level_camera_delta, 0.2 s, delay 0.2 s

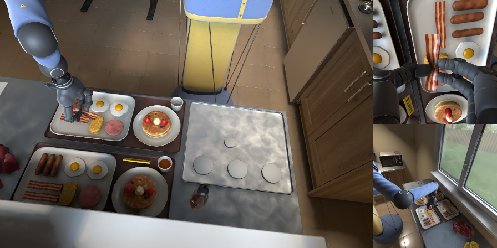R -359 810 517, 1 100 3, 24 -3 97, 10, tips 0 -18 159, 15 14 160, -15 15 161. Base. Camera 938, 6 86 51, 100 -7 0

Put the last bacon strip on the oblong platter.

R428543494499485501499t500501500i500500500m500499500 B500500500
